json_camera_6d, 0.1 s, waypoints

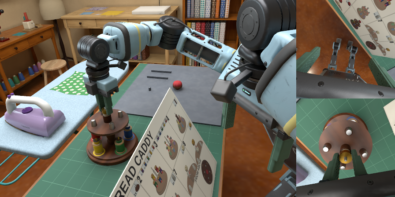R -141 35 784, 7 85 52, 76 29 -58, 26. L 180 75 418, 7 85 52, -33 -47 82, 110. Base. Camera 592, -7 -85 -52
{"right": {"position": [-0.141, 0.035, 0.784], "rotation": [0.645, -0.436, 0.627, 0.760, 0.288, -0.582], "gripper": 0.026}, "left": {"position": [0.180, 0.075, 0.418], "rotation": [-0.940, 0.229, -0.253, -0.334, -0.468, 0.818], "gripper": 0.110}, "base": [0.000, 0.000, 0.000]}

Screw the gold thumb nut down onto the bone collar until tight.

{"right": {"position": [-0.142, 0.035, 0.783], "rotation": [0.981, -0.150, 0.121, 0.181, 0.500, -0.847], "gripper": 0.022}, "left": {"position": [0.179, 0.075, 0.418], "rotation": [-0.940, 0.230, -0.253, -0.334, -0.468, 0.818], "gripper": 0.110}, "base": [0.000, 0.000, 0.000]}
